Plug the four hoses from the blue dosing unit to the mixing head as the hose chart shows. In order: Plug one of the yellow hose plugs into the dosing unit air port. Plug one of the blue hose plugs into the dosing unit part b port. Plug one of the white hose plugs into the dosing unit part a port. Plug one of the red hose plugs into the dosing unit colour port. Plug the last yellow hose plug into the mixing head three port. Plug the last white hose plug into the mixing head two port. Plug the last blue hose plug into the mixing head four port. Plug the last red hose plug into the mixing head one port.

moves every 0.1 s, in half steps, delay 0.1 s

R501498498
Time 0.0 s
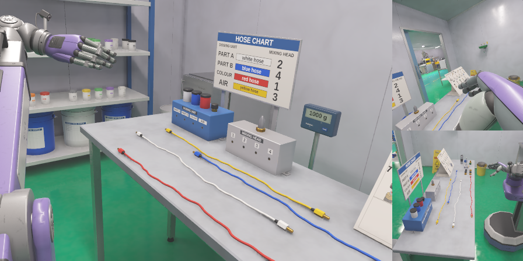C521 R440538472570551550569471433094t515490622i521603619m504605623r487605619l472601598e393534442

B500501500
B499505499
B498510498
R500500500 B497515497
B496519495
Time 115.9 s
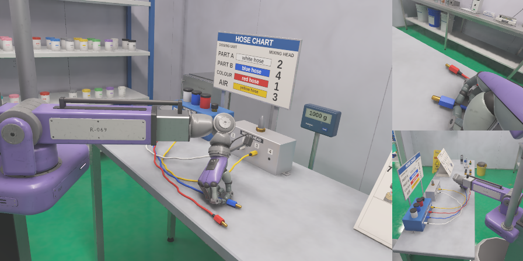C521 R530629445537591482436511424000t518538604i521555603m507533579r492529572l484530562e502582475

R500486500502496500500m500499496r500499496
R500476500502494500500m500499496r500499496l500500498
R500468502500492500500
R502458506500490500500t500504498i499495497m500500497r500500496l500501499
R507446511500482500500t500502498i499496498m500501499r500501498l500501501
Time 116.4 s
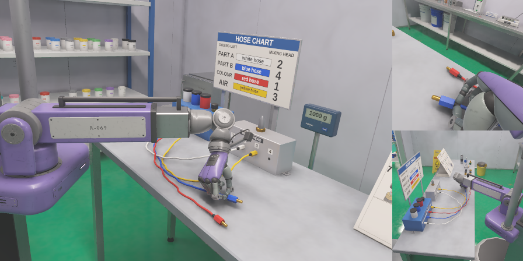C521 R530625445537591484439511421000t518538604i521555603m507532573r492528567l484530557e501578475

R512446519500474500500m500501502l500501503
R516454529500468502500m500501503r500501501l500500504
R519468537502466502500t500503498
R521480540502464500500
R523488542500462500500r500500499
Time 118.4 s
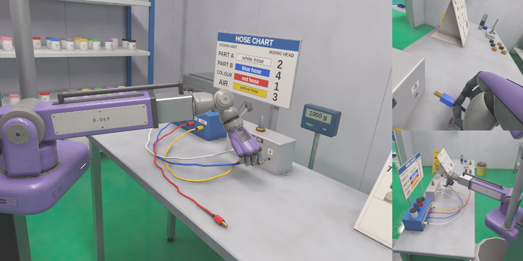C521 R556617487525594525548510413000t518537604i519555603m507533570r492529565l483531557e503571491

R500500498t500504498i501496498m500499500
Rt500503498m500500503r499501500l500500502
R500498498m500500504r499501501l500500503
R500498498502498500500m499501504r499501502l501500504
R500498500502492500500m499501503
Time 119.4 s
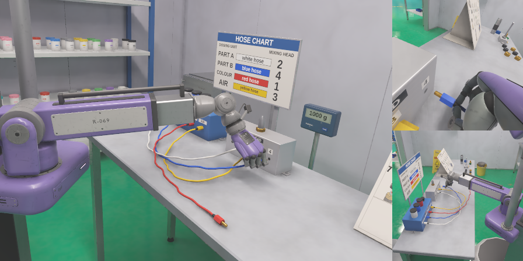C521 R558618488521593529560510421000t518537605i520556604m506533575r492530568l483531560e503572488

hold
R500498498500496500500
hold
Rm500500501r500499500l501500502
hold
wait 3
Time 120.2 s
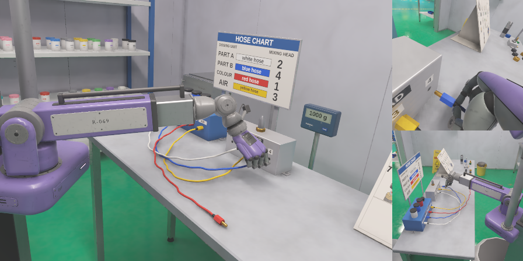C521 R559618488519593531567511427000t518537605i520556604m506533576r492529569l483530561e503572486

R502496502
R506496506498500502500
R509498507
R509498507
R506498506
R504498504
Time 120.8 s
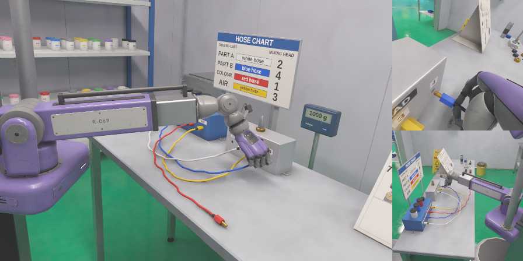C521 R560618490518594530567511427000t518537605i520556604m506533576r492529569l483530561e506572488

R504498504
R506498504
R506498506
R506498506
Rt500504498r500500498
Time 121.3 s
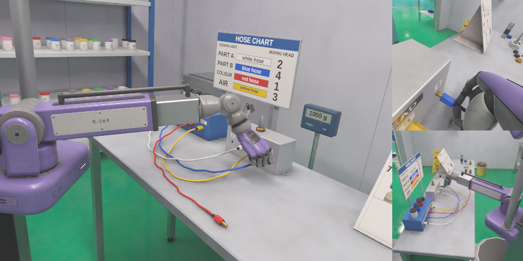C521 R562618491518594530567511427000t518537604i520556604m506533576r492529569l483530561e507572489

Ri501495497m500500499l501501500
Rt501505497i501494496m500499498r500500497l500501499
Rt501506497m501499496r500500496l500500498
Rt501507496i501493496r500500496l500500498
R502498504i501493496m500500497r500500496l501500498
R507498508m500500498
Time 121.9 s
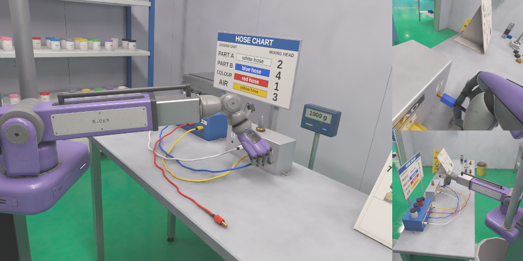C521 R562618492518594530567511427000t517537604i519555603m507532572r492529566l483531559e508572489

R511498509m500500498r500500497l501500499
R513500511
R515500511
R515498515
R517498517
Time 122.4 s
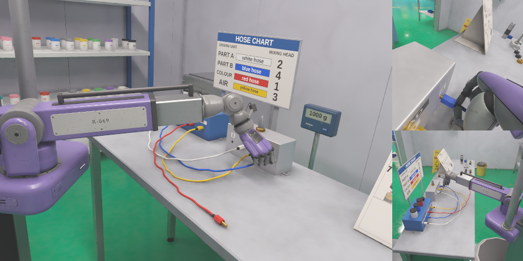C521 R564618492518594530567511426000t516537604i519555603m507533570r492529564l483531557e510572490

R522498520
R522498522
R517498517
hold
hold
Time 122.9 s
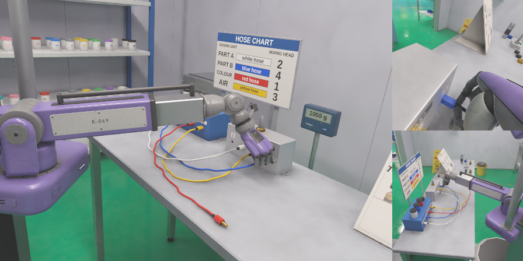C521 R565618493518594530566511426000t515537604i519556604m507533570r492529564l483531557e511572491

R509500511
R498500504
R492500499t503505497i501494497m500500502r499501500l501500502
R492500497i502493496l501500503
R492500495t502506496
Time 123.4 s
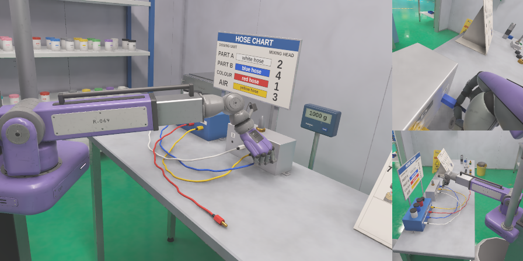C521 R565618494518594530567511427000t517537604i519556604m507532571r492529565l483531557e510571491

Rt501507496i501492495l501500501
R496498498t500506496i500493496m500500499r500500498
Rt500507496m500500498l501500499
hold
Rl500501500
Rt500504497i501497498m500500503r499500502l500500502
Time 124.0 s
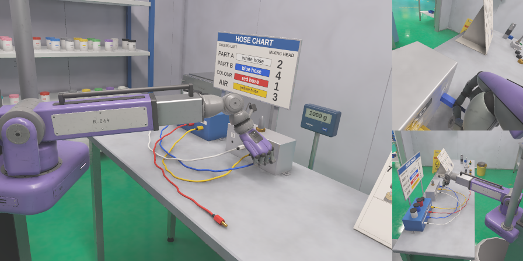C521 R564618493518594530567511427000t518537605i519555603m507533570r492529564l483531557e509571491

Rt500498499i500505500m499500507r499501505l500500505
Rt499493501i499510502m499503513r499501507l500501511
Rt499492501i498511502m499502508l500501507
Rm500501505r500501503
Rt500497499i499503500m500501503r500501503l500501502
Rt500500499m500501503r500501503l500501502
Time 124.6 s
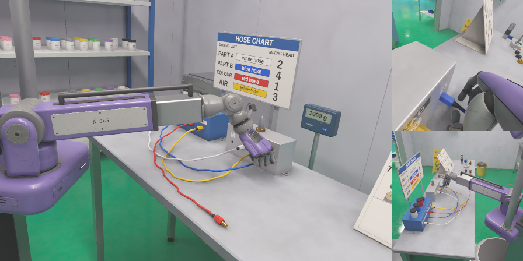C521 R564618493518594530567511427006t517530605i518566605m506534581r491531573l482531565e509571490

R498494496m500501503l500501502
R489480491m500501503r500500502l500501502
R479466484t500498500i500502501m500501503l500501502
R462464473t500494501i499505501r500500502
R449470462t500491502i499508500l501500503
